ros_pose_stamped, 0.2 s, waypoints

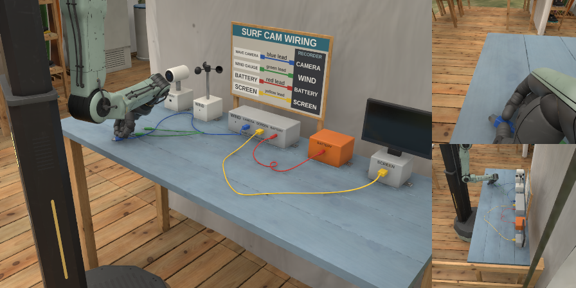R 183 241 812, -48 -18 -86, -8 98 -16, 0, tips 23 42 128, 25 68 129, 8 52 83, -13 50 74. Base. Camera -219 -1259 1491, 43 80 -42, 88 -48 0
pose: {position: {x: 0.1826, y: 0.2405, z: 0.8122}, orientation: {x: 0.020, y: -0.964, z: 0.088, w: 0.251}}
gripper: {position: 0.0000}
thumb: {thumb_x: 0.0228, thumb_y: 0.0423, thumb_z: 0.1280}
index: {index_x: 0.0247, index_y: 0.0680, index_z: 0.1288}
middle: {middle_x: 0.0084, middle_y: 0.0523, middle_z: 0.0834}
ring: {ring_x: -0.0133, ring_y: 0.0497, ring_z: 0.0744}
base: {forward: 0.0000, left: 0.0000, turn_left: 0.000}

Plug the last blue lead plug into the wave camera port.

pose: {position: {x: 0.1811, y: 0.2379, z: 0.8120}, orientation: {x: 0.043, y: -0.965, z: 0.017, w: 0.259}}
gripper: {position: 0.0001}
thumb: {thumb_x: 0.0225, thumb_y: 0.0446, thumb_z: 0.1267}
index: {index_x: 0.0247, index_y: 0.0664, index_z: 0.1289}
middle: {middle_x: 0.0083, middle_y: 0.0523, middle_z: 0.0841}
